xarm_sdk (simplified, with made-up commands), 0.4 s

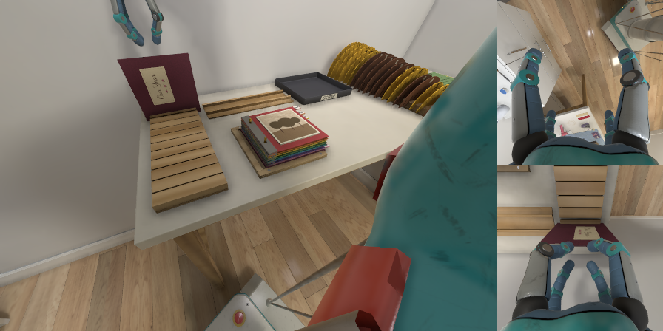R 616 -225 176, 0 -1 -100, 92 39 -1, 32, tips 0 -22 124, 23 0 123, 0 24 123, -22 0 124. L 344 467 347, 0 1 -100, 0 -100 -1, 126, tips 0 73 123, 73 0 123, 0 -73 123, -73 0 123. Base. Head -45 46. Camera 133 -57 244, 49 -49 -72, -71 -71 0
right.set_servo_cartesian([616.0, -225.1, 176.2, -179.6, 0.4, 112.8])
right.set_gripper_position(216)
right.move_thumb(0.0, -21.7, 123.6)
right.move_index(23.2, 0.0, 123.1)
right.move_middle(0.0, 23.7, 122.9)
right.move_ring(-22.1, 0.0, 123.5)
left.set_servo_cartesian([343.8, 467.0, 346.5, -179.5, 0.2, 0.1])
left.set_gripper_position(850)
left.move_thumb(0.0, 72.7, 123.1)
left.move_index(72.8, 0.0, 123.1)
left.move_middle(0.0, -72.8, 123.1)
left.move_ring(-72.8, 0.0, 123.1)
base.move(0.0, 0.0, 0.0)
head.move(-45.0, 45.9)

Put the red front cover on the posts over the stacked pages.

right.set_servo_cartesian([616.7, -225.1, 142.0, -179.6, 0.4, 112.7])
right.set_gripper_position(115)
right.move_thumb(0.0, -12.3, 122.6)
right.move_index(15.8, 0.0, 123.2)
right.move_middle(0.0, 16.8, 123.0)
right.move_ring(-13.1, 0.0, 122.6)
left.set_servo_cartesian([344.0, 466.9, 346.5, -179.5, 0.1, 0.1])
base.move(-0.1, -0.1, 0.0)
head.move(-44.9, 45.9)
